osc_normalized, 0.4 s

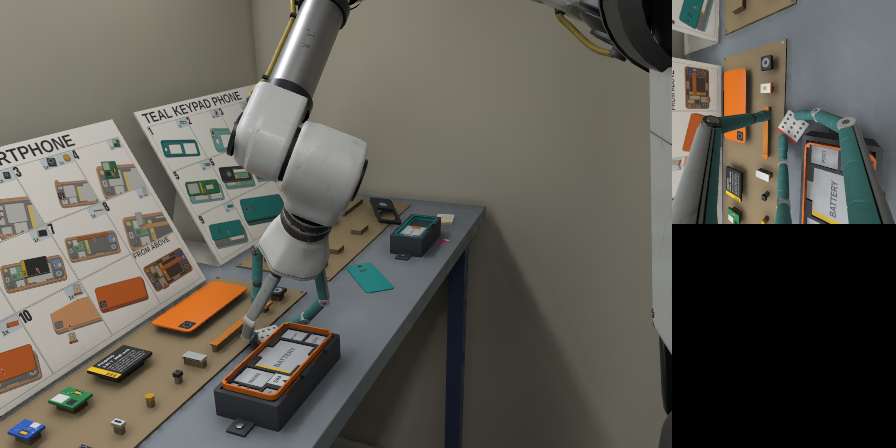R 441 -348 24, 40 -37 -84, -56 63 -54, 40, tips 0 -28 200, 22 12 201, -23 11 201. Base. Camera 204 380 431, 17 -93 -33, -99 -17 -4

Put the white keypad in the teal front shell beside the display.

[-0.059, -0.126, 0.225, -0.002, 0.017, 0.046, 0.72, 0.000, 0.000, 0.000, 0.000, 0.000, 0.000, 0.000, 0.000, 0.000, 0.000, 0.000, 0.000]
